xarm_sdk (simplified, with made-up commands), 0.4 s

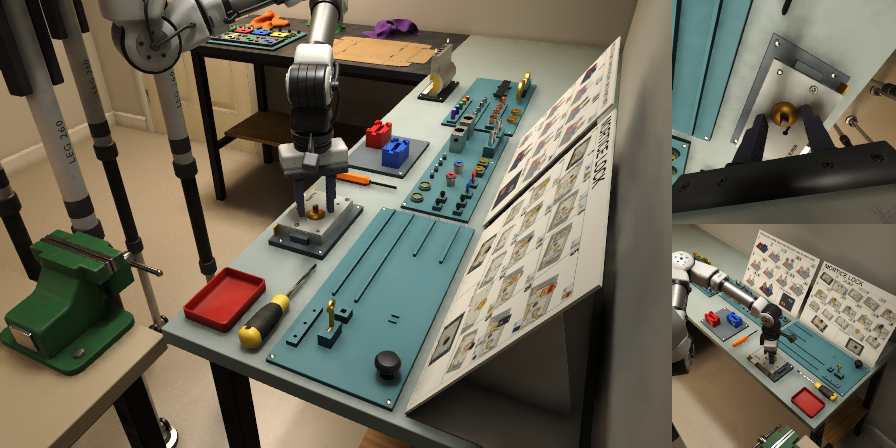R 602 -44 46, 0 0 -100, -78 -62 0, 42. Camera 967 -723 529, -36 75 -56, 91 42 -2
arm.set_servo_cartesian([601.9, -44.3, 46.4, -179.9, 0.0, -51.4])
arm.set_gripper_position(328)

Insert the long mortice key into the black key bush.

arm.set_servo_cartesian([612.3, -60.8, 76.7, -180.0, 0.0, -51.8])
